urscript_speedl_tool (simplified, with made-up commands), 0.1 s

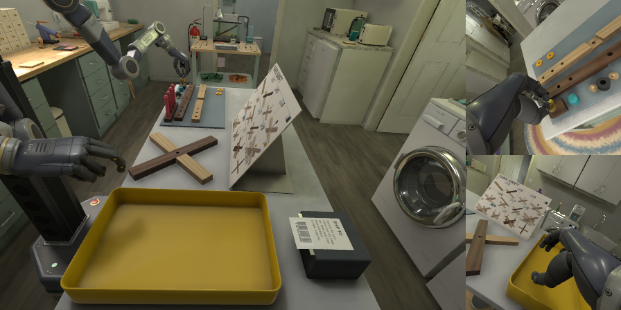R -246 322 365, 38 85 36, 88 -45 14, 54, tips 15 12 124, 24 81 125, 6 81 125, -10 40 66, -21 39 59. L -253 395 1269, 0 100 0, -100 0 -2, 1, tips 16 -40 121, 23 -58 124, 6 -55 123, -10 -40 62, -21 -40 56. Base. Camera 1276, 4 58 81, 100 -6 0

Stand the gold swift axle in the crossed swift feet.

right: speedl(in_tool([0.000, 0.000, 0.000, 0.00, 0.00, 0.00]), a=5)
right: rq_move(113)
right: set_thumb([0.000, 0.000, 0.000])
right: set_index([0.000, 0.000, 0.000])
right: set_middle([0.000, 0.000, 0.000])
right: set_ring([0.000, 0.000, 0.000])
right: set_little([0.000, 0.000, 0.000])
left: speedl(in_tool([0.002, -0.002, -0.031, 0.00, 0.00, 0.00]), a=5)
left: rq_move(255)
left: set_thumb([0.004, -0.026, -0.003])
left: set_index([-0.001, 0.017, -0.004])
left: set_middle([0.000, 0.021, -0.004])
left: set_ring([0.000, 0.000, -0.018])
left: set_little([-0.006, -0.001, -0.015])
set_base([0.000, 0.000, 0.00])
